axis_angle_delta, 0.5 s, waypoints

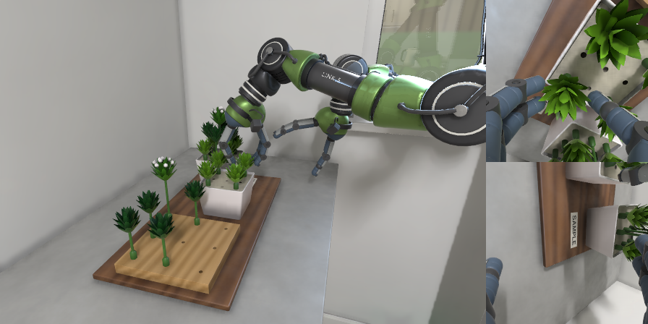R 436 -257 945, 69 -7 -72, 71 -7 70, 126, tips 0 -75 146, 12 74 147, -12 74 147. L 575 -174 957, 3 -13 -99, 97 25 0, 42, tips 0 29 148, 12 -30 149, -12 -29 149. Base. Camera 539 500 1216, 5 -93 -37, -100 -6 0

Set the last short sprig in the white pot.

right position: 0.0 0.0 0.0; rotation: 0.47 0.88 0.04 0.1; index: 0.0 0.0 0.0; middle: 0.0 0.0 0.0
left position: 0.0 0.1 0.0; gripper: 5.5; thumb: 0.0 0.8 -0.1; index: 0.0 -0.7 -0.1; middle: 0.0 -0.7 -0.1
base: 0.0 0.0 0.0
